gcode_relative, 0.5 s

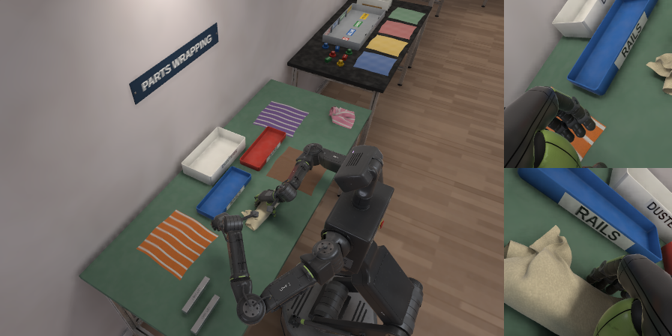R 427 -14 16, 0 -1 -100, 99 -11 1, 89, tips 15 -5 124, 21 98 126, 4 98 126, -13 99 122, -27 96 106. L 464 240 130, -1 0 -100, -86 50 1, 38, tips 15 -20 124, 21 -73 125, 4 -73 125, -12 -74 121, -27 -76 109. Base. Camera -80 890 1407, 37 -58 -73, -85 -53 -1

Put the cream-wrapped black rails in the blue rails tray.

T1 G91 G1 X0.0 Y0.0 Z0.0 A0.0 B0.0 C0.0 S70.2
T1 M100 (thumb) 0.2 8.1 0.1
T1 M100 (index) 0.0 -5.2 0.1
T1 M100 (middle) 0.0 -6.3 0.0
T1 M100 (ring) 0.0 -6.3 0.0
T1 M100 (little) 0.6 -8.8 2.7
T2 G91 G1 X0.0 Y0.0 Z0.0 A0.0 B0.0 C0.0 S38.5
